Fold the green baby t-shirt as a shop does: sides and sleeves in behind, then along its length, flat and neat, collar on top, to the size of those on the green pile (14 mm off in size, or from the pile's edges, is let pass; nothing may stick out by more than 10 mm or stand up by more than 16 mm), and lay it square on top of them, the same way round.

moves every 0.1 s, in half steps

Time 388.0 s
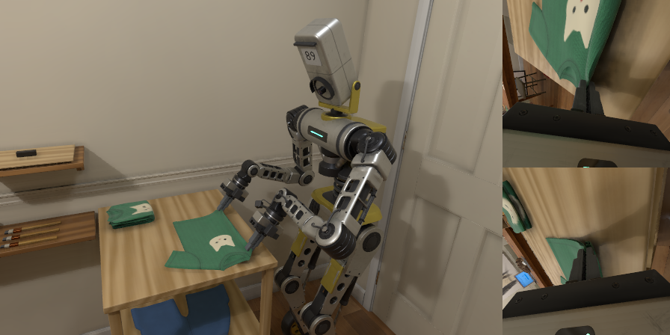C521 R471669563442577474571563531003e564645611 L502669495442578474571563532004e559621442

R527516512499500503500 L527516512499500503500
R524514511 L524514511
R519510509 L519510509
R511506504 L511506504498500501500
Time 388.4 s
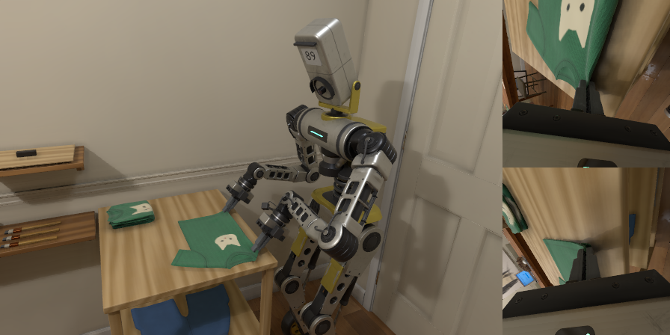C521 R476672565441577474570564531003e571642614 L507672497442577474570564531004e561624443

hold
hold
hold
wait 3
R497498499501500502519 L497498499500500500518
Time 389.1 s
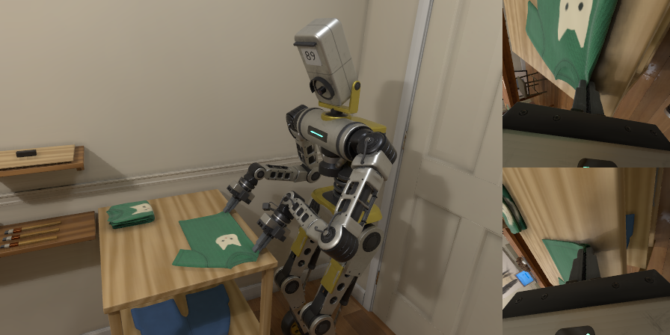C521 R476672565441577474570564531003e571642614 L507672497441577474570564531004e561624443

R495496498 L495496498
hold
R500498500 L500498500
R508492503 L508492503
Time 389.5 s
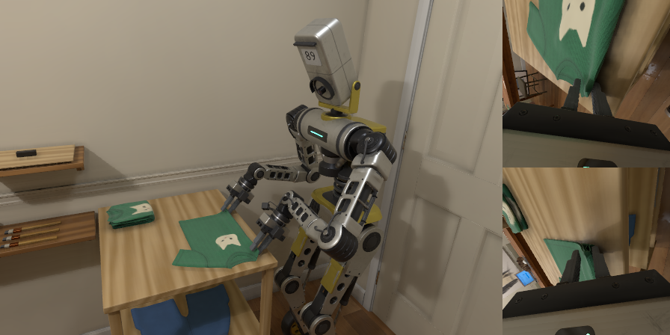C521 R476671565441576474569565531022e571642613 L507671497441577474570564531022e561624443

R514484507 L516484506500500500503
R517476510 L518476507e496496500
R514470507499500498506 L514470507502500499504e491492500
R503468501501500493500e476506504 L502466504504500494500
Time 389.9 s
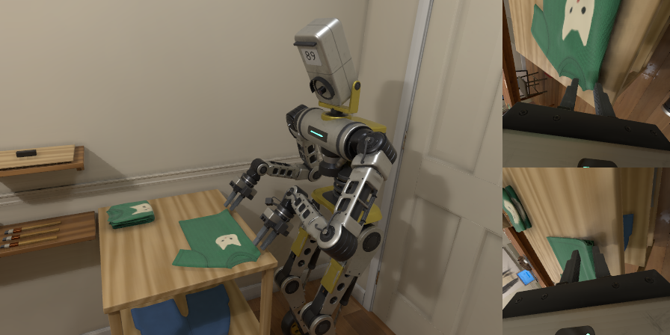C521 R479666567441577474570564531029e573641615 L510666498441577474570564531029e560623443

R489468494505500487506e441518490 L487466495505500487506
R473466488510500478500e402530470 L472466486508498479500
R464468483514500472504e372528455 L462468482514498472504
R459474481515500469500 L457474481515500469500
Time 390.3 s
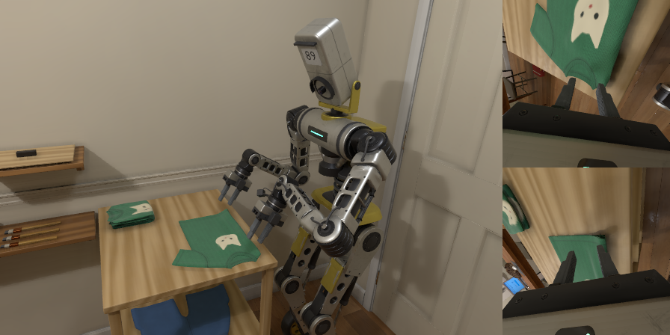C521 R474659564453586479579551535039e553646610 L505659496454586479579550536039e556618441

R459482481513500470500 L456482480513500470500
R457494481512500473500 L456494480513500475500
R456506478511500476503 L454506479512500477503
R448514475511500476500 L447514477512500477500
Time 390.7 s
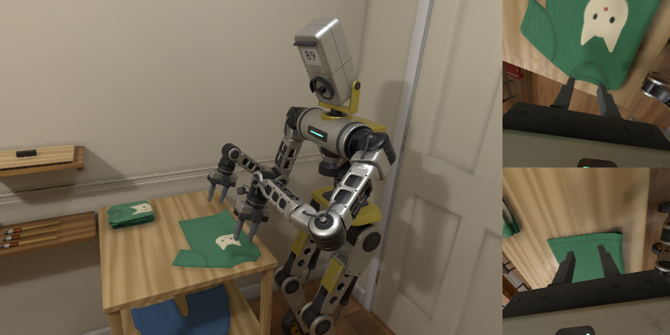C521 R464658560473595488587530539042e530645599 L495657491473595488587530539042e552613440

R442518473511500476500 L443518474511500476500
R442520473510500478500 L442520473510500478500
R445522474509500481500 L445522474511500480500
R448522477508500483500 L448520475509500481500
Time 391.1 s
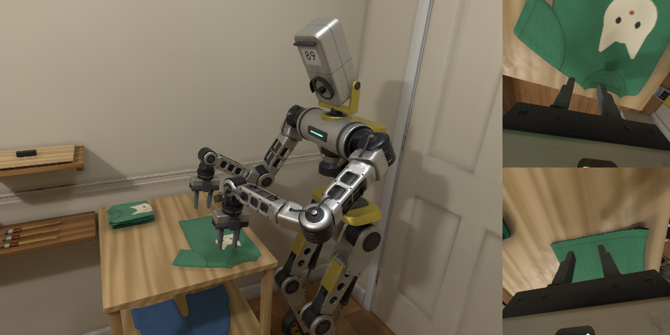C521 R453661555488599495591513540042e513639589 L484661487488599495590513541042e545611445

R454518479506500484505 L456520478506500484505
R467514484506500489500 L468514486504500489500
R481508491504500494497 L481508491502500495497
R492504497 L491502495
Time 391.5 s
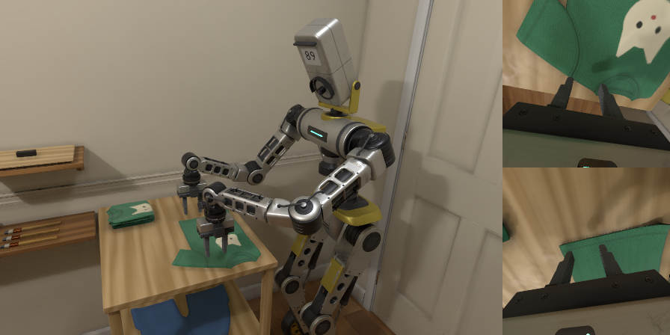C521 R445665551499600500591501541047e505633583 L475665483500600500591500541047e539609451

L497500497500500500500
hold
L500500500
R498500501
hold
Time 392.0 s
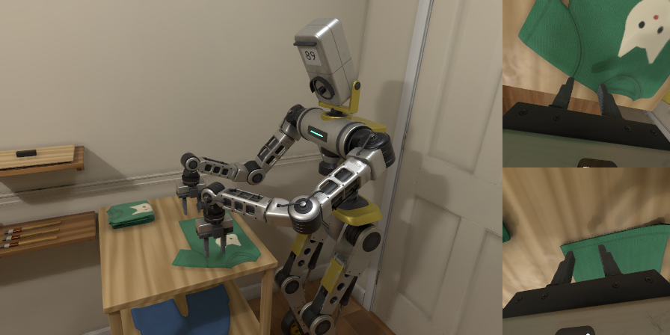C521 R444665551499600500591500541044e505633583 L474665482500600500591500541044e539608451

hold
hold
R500510500 L503512501
R503520501 L505522502
R504528500 L506528504
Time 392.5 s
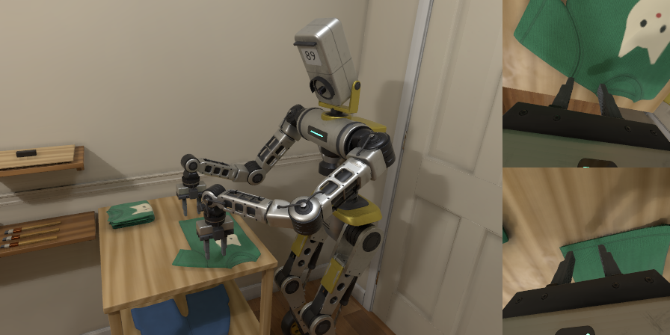C521 R444667551499600500591501541044e505633583 L475667482500600500591500541044e540610451

R503530501499500498500 L507530506
R503528501 L509530505
R503522501 L505524502
R503512501 L504514500
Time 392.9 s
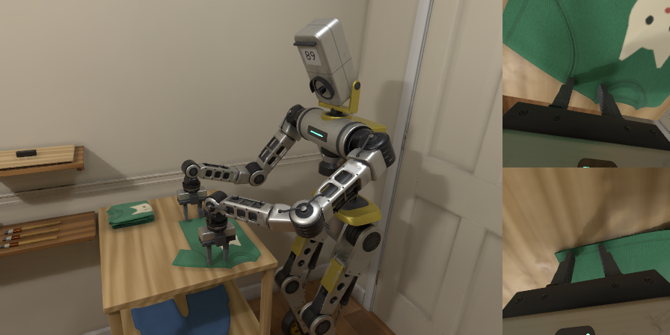C521 R445673551500600500591500540044e507634584 L476673483500600500591500541044e541612452

R500504500
hold
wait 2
R500502500 L500502500
R500504500 L500504500
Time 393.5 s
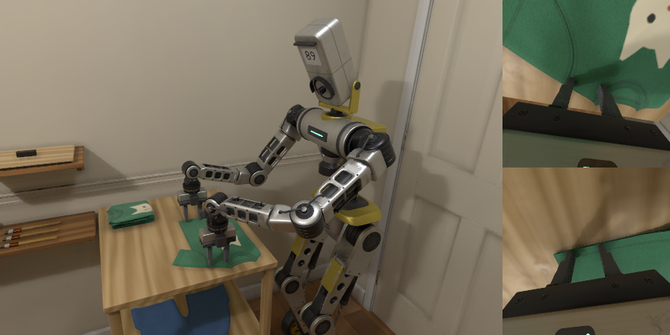C521 R444674551500600500591500541044e507635584 L477674483500600500591500541044e541613452

R500506500 L500506500
hold
R502504499 L500506500
hold
R500506500
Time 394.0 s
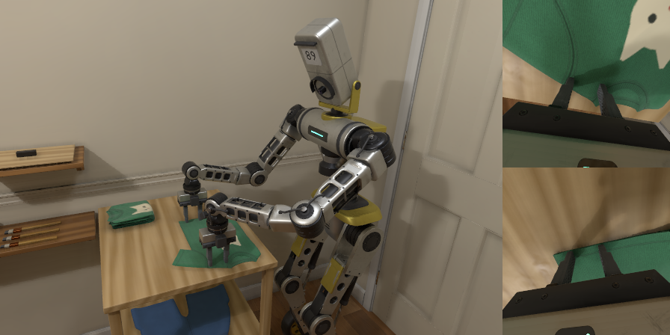C521 R445674551500600500591500540044e507635584 L477674483500600500591500541044e541613452

hold
L500508500
R500508500
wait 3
R500506500
R503506501500498500491 L503506501500500500492
R505506502 L505506502
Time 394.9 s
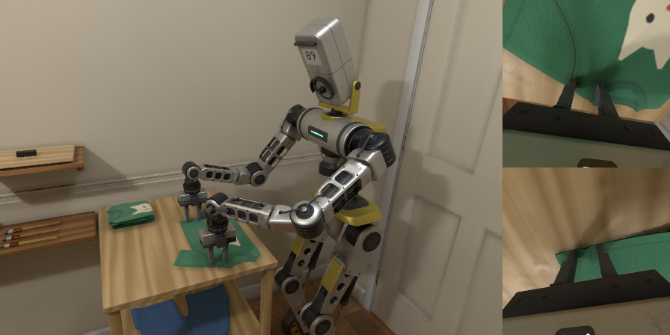C521 R445674551500600500591500541036e507635584 L477674483500600500591500541036e541613452

R508506503502500499491 L508506503500500500492
R511508504 L511508504
R511508504499500498493 L510506502500500500492
R511508506 L511506504
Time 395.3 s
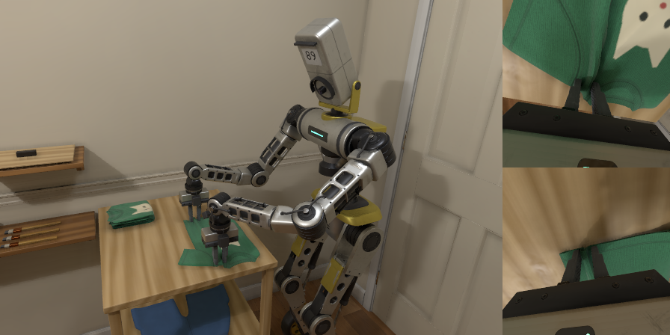C521 R446674552500600500591500541020e509636584 L478674484499600500591501541020e542613451

R509508507499500498492 L510508502499500498493
R509508507 L511508504
R509508505502500499495 L511508504499500498495
R511508506 L512506503
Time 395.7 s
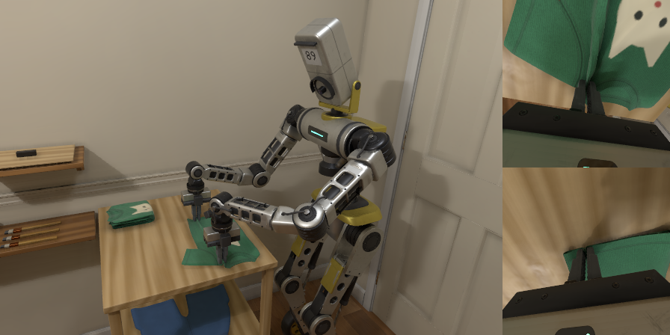C521 R448674553499600500591501541006e510637585 L480674485500600500591501541006e543614451

R509508505 L510508502502500499495
R506508504
hold
L504508500499500498500
hold
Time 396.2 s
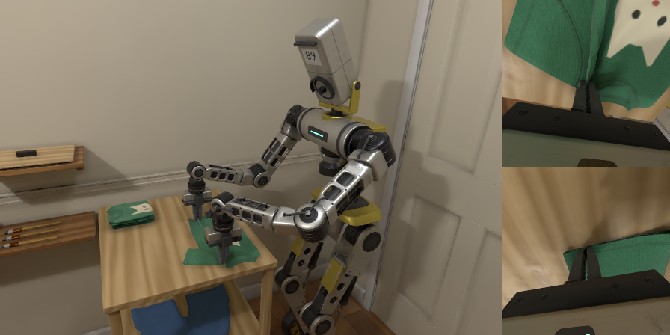C521 R449674553499600500591501541006e511637586 L481674485499600500591501541003e544614450

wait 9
R503510503
hold
R503508503
hold
hold
hold
hold
hold
hold
hold
hold
R503510503
hold
hold
R503508503
hold
hold
hold
hold
hold
R503510501
hold
hold
R503508503 L502510499
hold
L503508501
R501510502
hold
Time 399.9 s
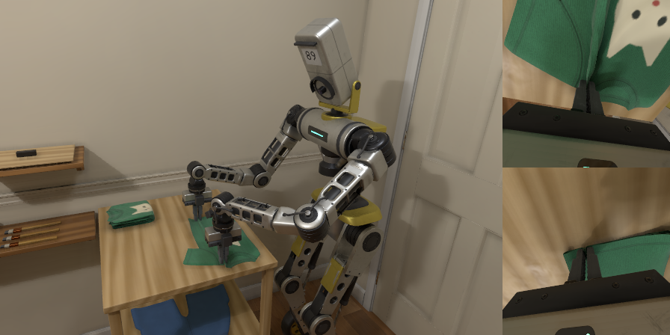C521 R449674553499600500591501541006e511637586 L481674485499600500591500541003e544614450

R501508502
L502506499
hold
L502508499
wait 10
R503500503 L505500502
R506490504498500501500 L508490503499500498500
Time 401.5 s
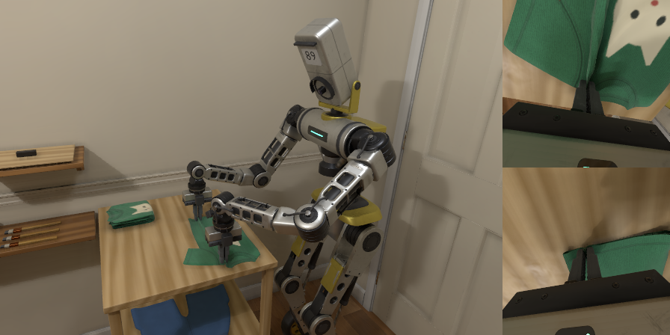C521 R449674553500600500591500541005e511637586 L481674486500600500591500541003e544614450

R509480505497500503495 L511476504499498498500
R509472507495500504500 L511466506499498498500
R512472508495500504500 L516466506497498499500
R514476507497500503500 L519470509
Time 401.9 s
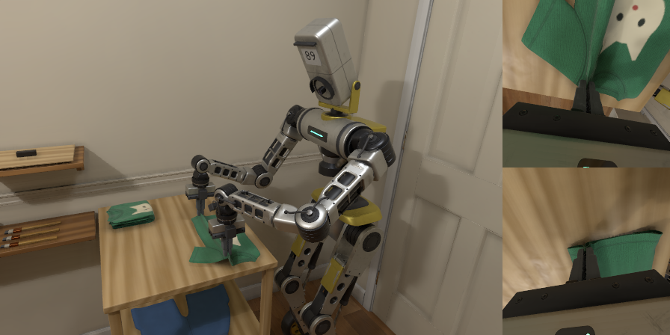C521 R451669554497600497591504541003e513639588 L484668487501600499591500542003e544613448

R517480508495498504500 L523472512497498499500
R517482508494496502500 L525472513497498497500
R519482509494496502500 L526470515497496497500
R517482508493496505500 L528470514497496497500
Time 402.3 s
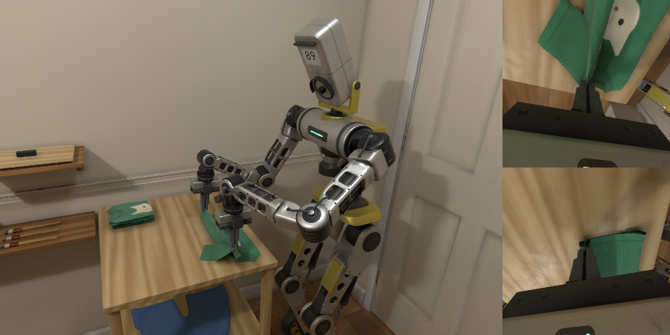C521 R455664556494600493590508543003e516640590 L489661490502600497590500544003e545612447

R515484509493496505500 L529470516497496497500
R515484509493494503500 L527468517497496497500e493484494
R513486510492494501500e509504520 L526468519497494497500e486472493
R511486510493494503500e506502524 L527468521494494496500e482468495
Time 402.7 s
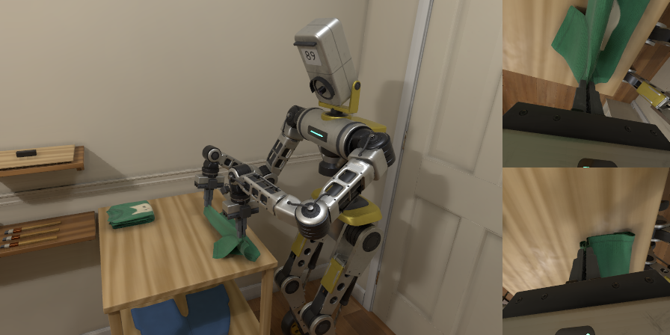C521 R458661558492599487588513546003e519642594 L495654493503600494588500547003e544609445

R510488509493494503500e508502523 L527468521494494496500e481466497
R510488509492492501500e506500519 L527468521496494495500e482466499
R508488509491492500500e502498521 L526468524496494495500e479466502
R507488510491492500500e501498522 L525468526494492496500e476464506
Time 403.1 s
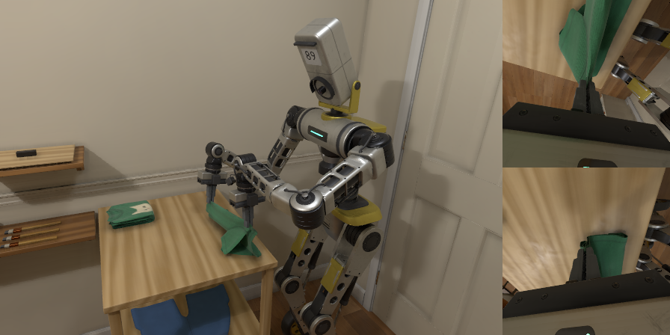C521 R461658560491598481585517550003e520642598 L501647498506599490586500551003e539601445

R507488510494490501500e501498522 L523468527494492496500e476462510
R506488508494490501500e500496520 L523470527496492495500e477462512
R503492507493494499500e498496520 L518476521497494497500e482468510
R502496506495496498500e497496519 L511484515497496497500e486478508
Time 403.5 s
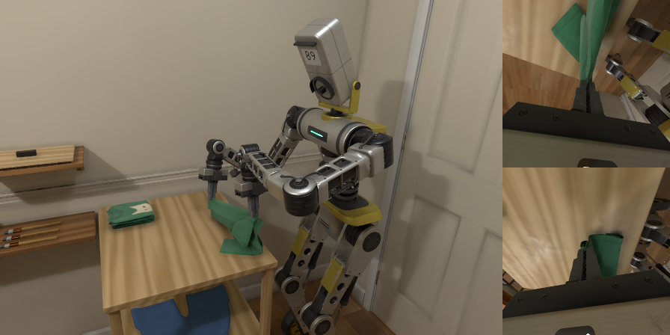C521 R462656562493596475582520554003e520641603 L506640504509599486583500556003e534593447

R502498504 L506492508e493490505
Le498496501
hold
hold
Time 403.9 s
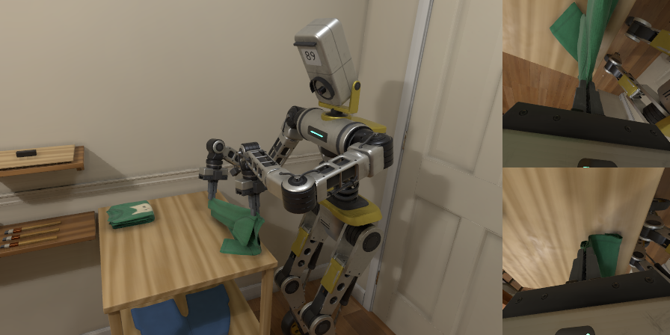C521 R462655562494596474581520554003e520641604 L507640504510598486583500556003e533592448

hold
hold
hold
hold
